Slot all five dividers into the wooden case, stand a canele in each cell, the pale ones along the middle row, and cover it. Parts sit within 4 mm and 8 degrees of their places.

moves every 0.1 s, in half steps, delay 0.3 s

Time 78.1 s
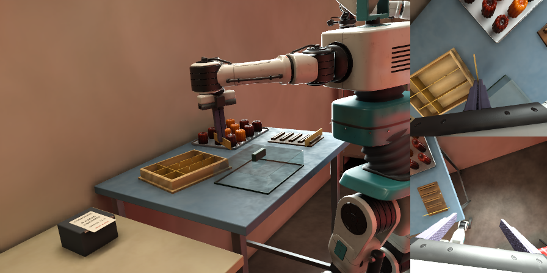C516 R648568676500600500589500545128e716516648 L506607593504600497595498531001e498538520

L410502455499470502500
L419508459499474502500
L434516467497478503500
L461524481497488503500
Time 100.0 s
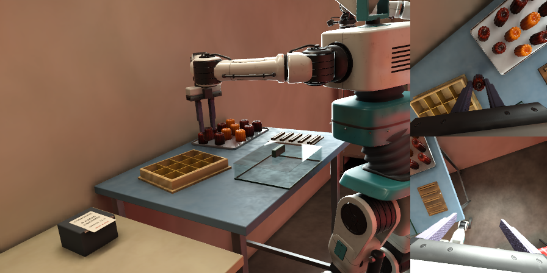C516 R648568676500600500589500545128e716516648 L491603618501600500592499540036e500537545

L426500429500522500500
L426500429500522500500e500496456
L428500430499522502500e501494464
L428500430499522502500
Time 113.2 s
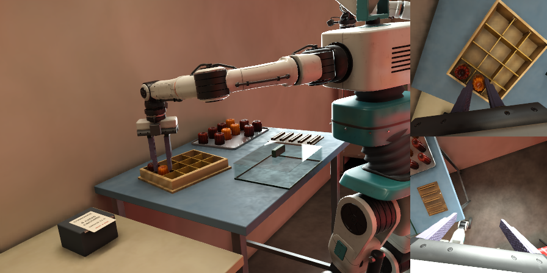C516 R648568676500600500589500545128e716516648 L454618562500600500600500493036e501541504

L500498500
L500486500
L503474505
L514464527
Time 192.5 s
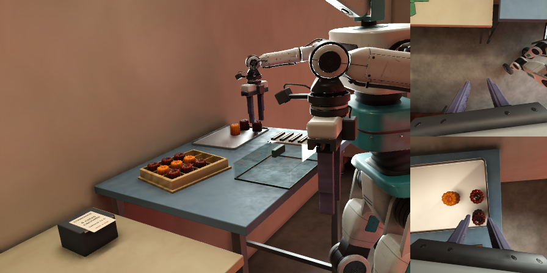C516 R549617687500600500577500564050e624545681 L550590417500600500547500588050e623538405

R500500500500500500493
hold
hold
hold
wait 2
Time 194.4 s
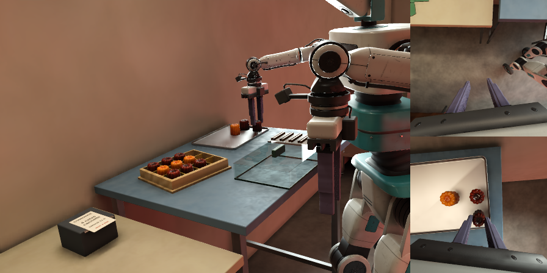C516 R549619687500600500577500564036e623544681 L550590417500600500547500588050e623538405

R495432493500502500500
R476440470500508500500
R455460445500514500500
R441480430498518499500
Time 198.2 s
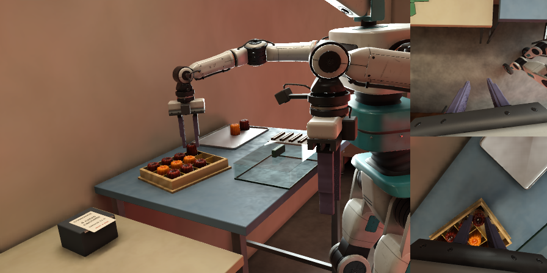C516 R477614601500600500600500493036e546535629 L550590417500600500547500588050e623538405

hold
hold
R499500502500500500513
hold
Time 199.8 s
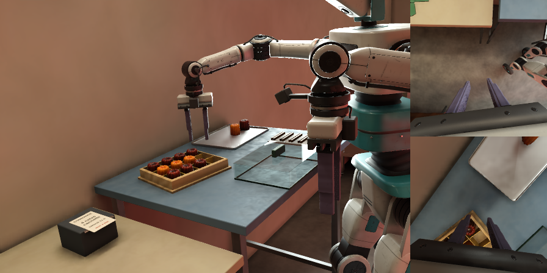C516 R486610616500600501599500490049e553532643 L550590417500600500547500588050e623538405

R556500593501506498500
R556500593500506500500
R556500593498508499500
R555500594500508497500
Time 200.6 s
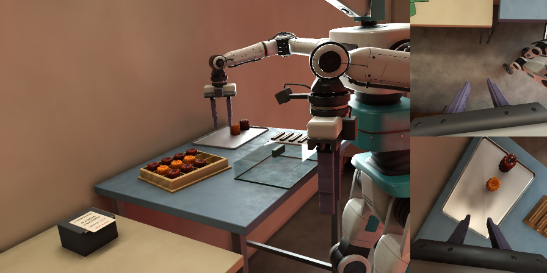C516 R511610658500600500598500479049e582533672 L550590417500600500547500588050e623538405

R536510563
R517520532
R505520509501502498500
R502510501
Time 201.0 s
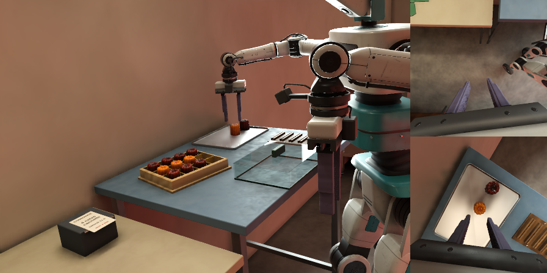C516 R521610675500600500597500476049e596536678 L550590417500600500547500588050e623538405

hold
hold
hold
hold
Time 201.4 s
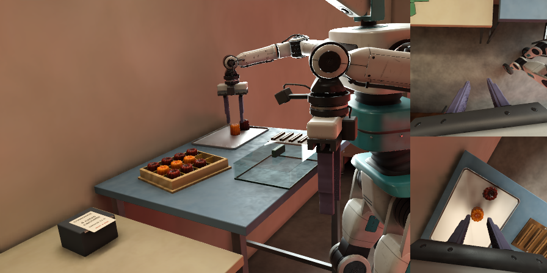C516 R524614680500600500597500474049e598537678 L550590417500600500547500588050e623538405

R496508507502502501500
R494518513
R497526510500502500500
R497526503
R500516500
hold
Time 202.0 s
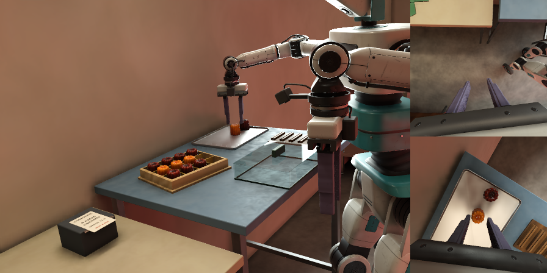C516 R523615681500600501596500474049e598537678 L550590417500600500547500588050e623538405

hold
R500500500500500500493
hold
hold
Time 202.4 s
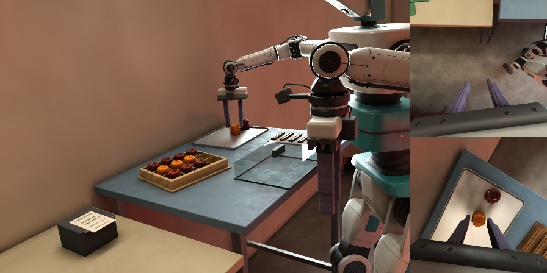C516 R523619681500600500596500473049e597538678 L550590417500600500547500588050e623538405

hold
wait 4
R500500500500500500493
hold
hold
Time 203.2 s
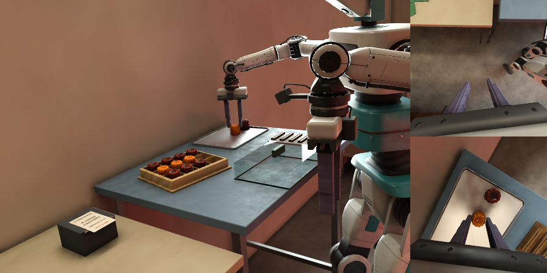C516 R523619681500600500596500473042e597538678 L550590417500600500547500588050e623538405

hold
hold
hold
R500486500
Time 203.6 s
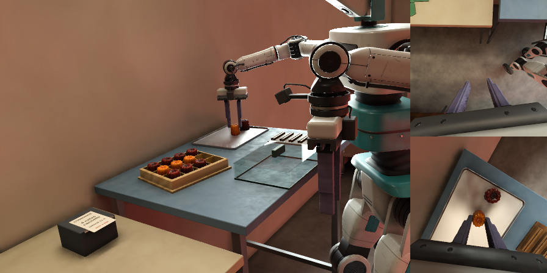C516 R523619681500600500596500473037e597538678 L550590417500600500547500588050e623538405

R500470500
R498444496
R496424486
R483440455500498500500e485478493
R468468422500494500500
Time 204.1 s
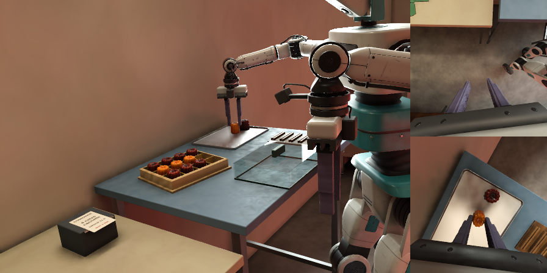C516 R523616681500600500596500473036e598537678 L550590417500600500547500588050e623538405

R460486404500494500500
R459498399498494499500
R459500399498492499500
R459500399500492500500
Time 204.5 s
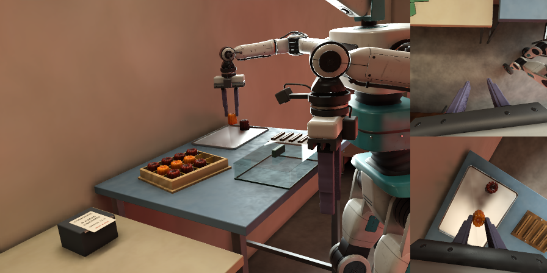C516 R519604672499600500597501475036e595534677 L551590417500600500547500588050e623538405

R459500399500494500500
R459500399500494500500
R461500400499494502500e442482454
R461498400499494502500
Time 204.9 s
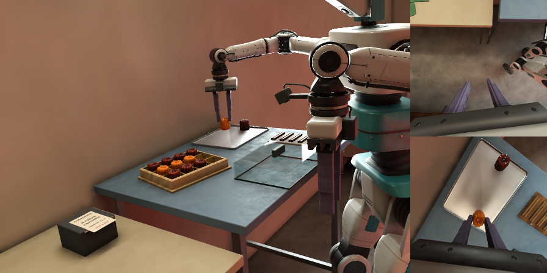C516 R510603649500600501598500480036e582531671 L550590417500600500547500588050e623538405

R461498400500494500500
R459500399500492500500
R459500399499492502500
R461500400499494502500
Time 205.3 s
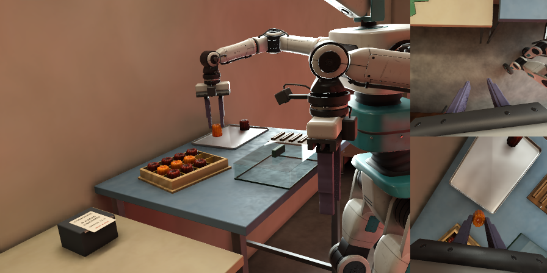C516 R502603630500600501599500484036e568528660 L550590417500600500547500588050e623538405

R463498407499494502500
R467500418499494502500
R476502441
R487504469500498500500
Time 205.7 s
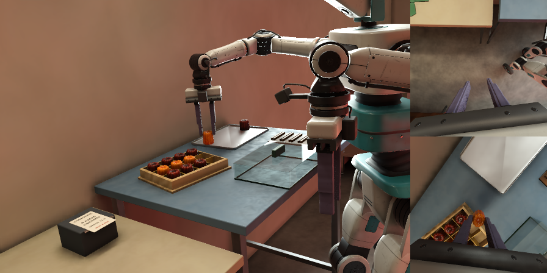C516 R492603604500600501599500490036e554527645 L550590417500600500547500588050e623538405

R495502488
R498500496499500502500
hold
hold
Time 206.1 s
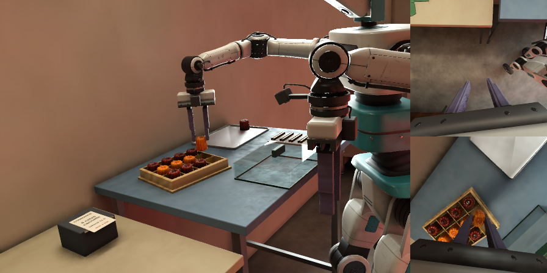C516 R487604591500600500600500493036e548529633 L550590417500600500547500588050e623538405

hold
R500508500
R500520500
R500536500
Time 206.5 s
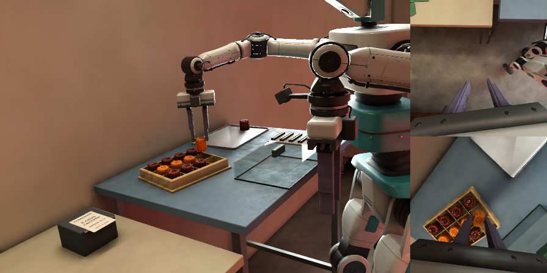C516 R486604590500600500600500493036e548529633 L550590417500600500547500588050e623538405

R500546500
R498544499
R498538499e497512495
R500528500
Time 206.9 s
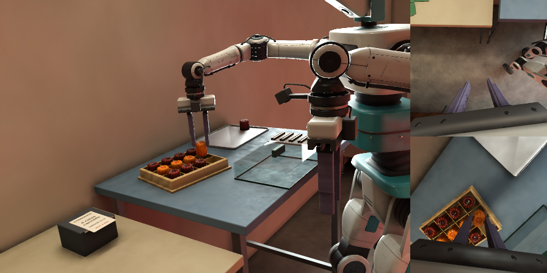C516 R486608590500600500600500493036e548531633 L550590417500600500547500588050e623538405

R500518500
hold
hold
hold
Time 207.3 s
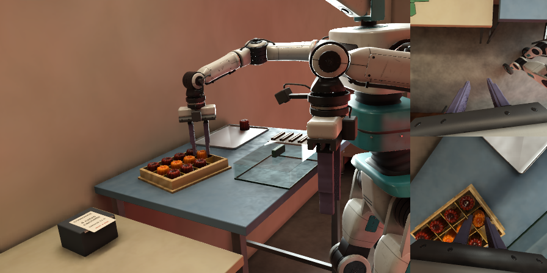C516 R486617590500600500600500493036e547534632 L550590417500600500547500588050e623538405

R500500500500500500513
hold
hold
hold
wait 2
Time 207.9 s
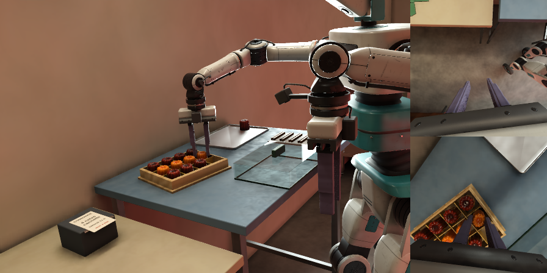C516 R486618590500600500600500493036e547535632 L550590417500600500547500588050e623538405

R502494501
R502482501
R505470512
R514462530500498500500
R525468554
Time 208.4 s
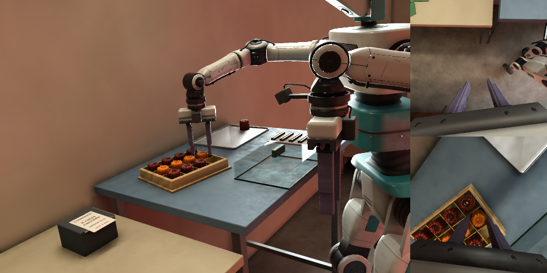C516 R486618590500600500600500493049e547534632 L550590417500600500547500588050e623538405

R536484579500496500500
R541496591500494500500
R543502592500494497500
R541502591500496497500
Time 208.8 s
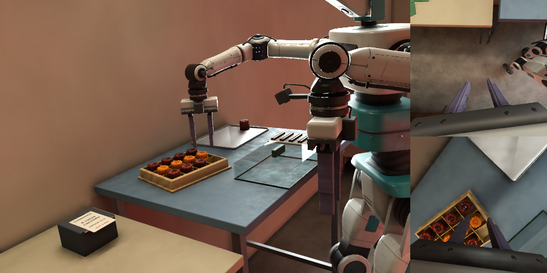C516 R489610596500600500600500494049e551531639 L550590417500600500547500588050e623538405

R541500591501496498500e558496561
R542500594500496500500
R542500594500496500500
R543500592501496498500
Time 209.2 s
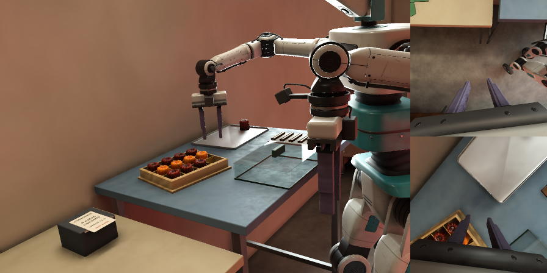C516 R499610617500600500600500498049e562531656 L550590417500600500547500588050e623538405

R543500592501494498500
R543500592501494498500
R541500591501496498500
R541500591500496500500
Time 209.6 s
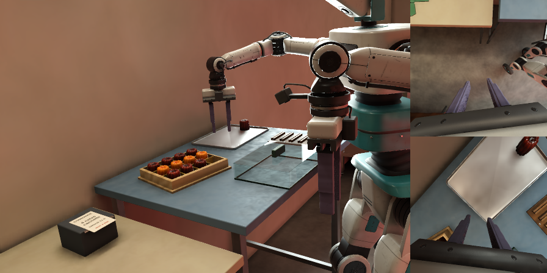C516 R508610638499600500600501501049e577532668 L550590417500600500547500588050e623538405

R542500594500496500500
R542500594501496498500
R543500592501496498500
R541500591501496498500
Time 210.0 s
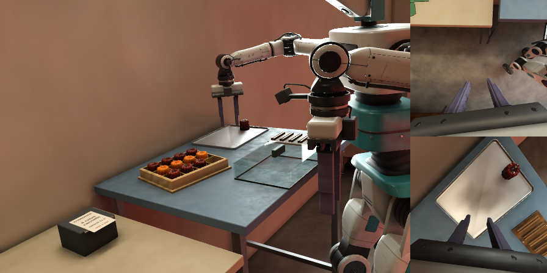C516 R518610658500600500600500505049e591535676 L550590417500600500547500588050e623538405

R541500591501496498500
R541502588500496500500
R536506579502496501500
R525510557503496500500
